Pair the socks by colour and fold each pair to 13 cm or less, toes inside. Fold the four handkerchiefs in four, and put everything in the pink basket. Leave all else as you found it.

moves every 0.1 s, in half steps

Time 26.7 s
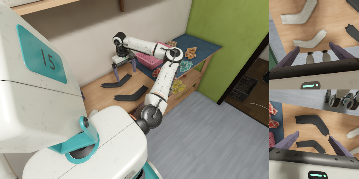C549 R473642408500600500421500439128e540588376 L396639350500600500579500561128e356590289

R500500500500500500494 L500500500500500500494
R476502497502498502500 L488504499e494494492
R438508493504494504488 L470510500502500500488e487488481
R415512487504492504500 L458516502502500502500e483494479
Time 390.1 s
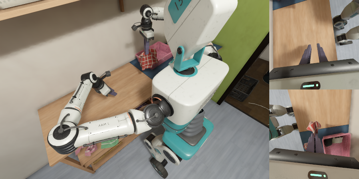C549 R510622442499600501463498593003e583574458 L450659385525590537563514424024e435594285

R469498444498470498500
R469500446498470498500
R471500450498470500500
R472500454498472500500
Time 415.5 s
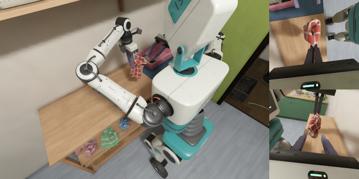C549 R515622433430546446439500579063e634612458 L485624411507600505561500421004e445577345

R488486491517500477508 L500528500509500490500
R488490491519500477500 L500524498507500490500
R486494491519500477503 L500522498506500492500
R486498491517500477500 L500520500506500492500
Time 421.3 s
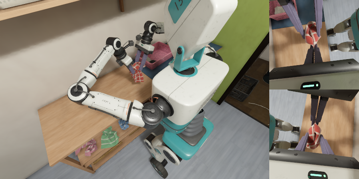C549 R494634418466590473438500579037e584593465 L485636410528594522562500421004e434594331

R500500500500500500490
R500500500500500500497
hold
hold
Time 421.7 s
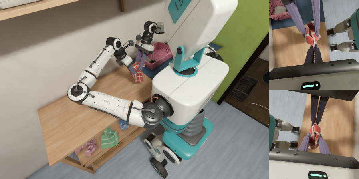C549 R494634418466590473438500579033e584593465 L485636410528594522562500421004e434594331

hold
R500500500500500500490
R500500500500500500490
R500500500500500500495
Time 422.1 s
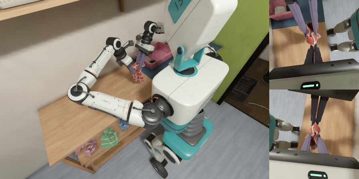C549 R494634418466590473438500579019e584593465 L485636410528594522562500421004e434594331

hold
R500500500500502500491
R500500500500502500491
R500498502500500500495 L500500500500502498500
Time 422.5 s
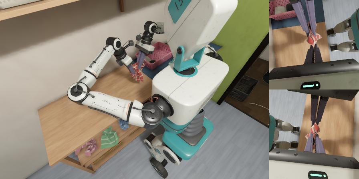C549 R494634418466590473439501579005e584593465 L485636411528593522562500421004e434594331

R500500502500500500495
R498500502
hold
hold
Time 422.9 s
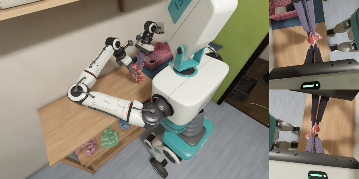C549 R494634418466590473439501579005e584593465 L485636411528593522561500421004e434594331

hold
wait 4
L502500498500500500511
hold
hold
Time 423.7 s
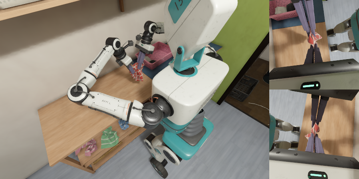C549 R494634418466590473439501579005e584593465 L485636411528593523562500421004e434594331

hold
R500500500500500500490
hold
L500500500500500500515
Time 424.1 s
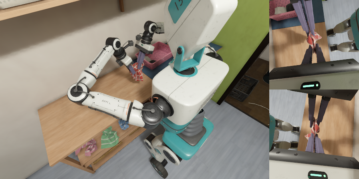C549 R494634418466590473439500579004e584593465 L485636410528593522561500421015e434594331

hold
hold
hold
L496492498500500500503
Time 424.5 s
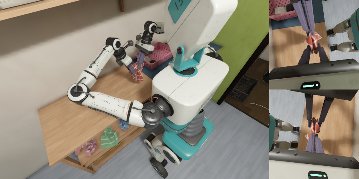C549 R494634418466590473439501579004e584593465 L485636410528593522561500421030e434594331

L488476491e501484488
L479462485
L471460478
R502498502506500494500 L467470472504500494500
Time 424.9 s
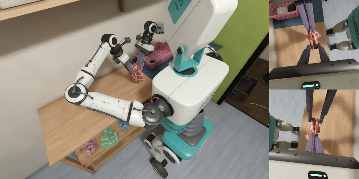C549 R494634418466590473439501579004e584593465 L481629407528593522562500421033e433591327

R504496504515500485500 L464486470511500487500
R506494508519500477500 L458498464515500481503
R511492515519500473500 L454504459517500477500
R517488521521500473500 L450504455517502477500
